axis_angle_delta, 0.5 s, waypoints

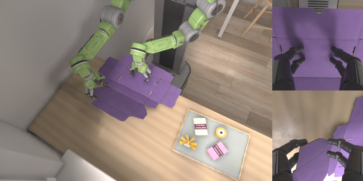R 600 -140 79, -3 14 -99, -100 0 3, 48, tips 18 -32 130, 18 32 131, -18 31 130, -18 -31 131. L 375 2 18, 1 0 -100, 0 100 0, 74, tips 18 43 146, 18 -46 147, -18 -44 146, -18 44 147. Base. Camera 878 337 1055, -35 -27 -90, -50 86 -6

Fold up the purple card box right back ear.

right position: -7.9 -0.1 6.5; rotation: 0.03 -1.00 0.02 5.0; gripper: 4.8; thumb: 0.0 0.0 0.0; index: 0.0 0.0 0.0; middle: 0.0 0.0 0.0; ring: 0.0 0.2 -0.1
left position: -0.2 0.1 -0.8; rotation: -0.20 0.98 -0.03 0.8; gripper: 7.2; thumb: 0.0 0.0 0.0; index: 0.0 0.2 -0.1; middle: 0.0 0.0 0.0; ring: 0.0 -0.4 0.1
base: 0.0 0.0 0.0
